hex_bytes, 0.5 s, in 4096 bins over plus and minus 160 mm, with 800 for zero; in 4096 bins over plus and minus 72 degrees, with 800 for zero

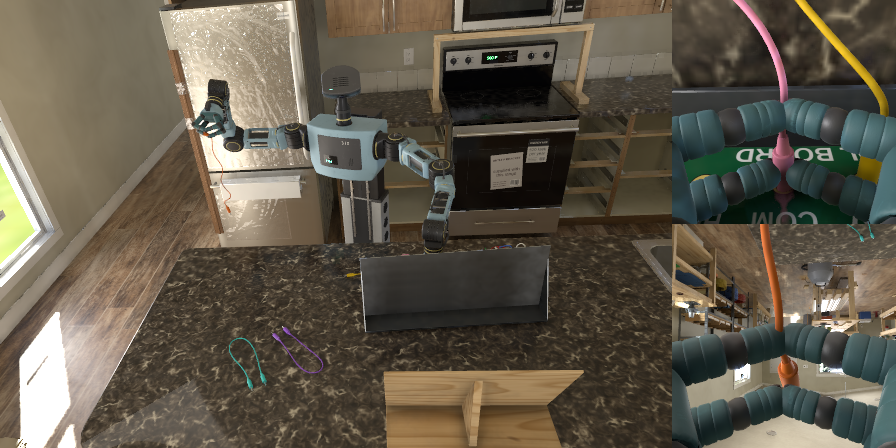R -542 661 1695, -15 58 -80, 98 0 -18, 0, tips 19 -4 108, 19 5 108, -19 4 105, -19 -6 105. L 238 1085 1263, 0 100 -3, 100 0 -2, 0, tips 19 5 109, 19 -6 107, -19 -9 106, -19 9 107. Base. Camera 1146, -5 54 84, 100 8 0

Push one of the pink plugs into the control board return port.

7FF8047FE800800800FEC800800800800800800800800800800800800800800800800800800FFF800800800800800800800800800800800800800800800
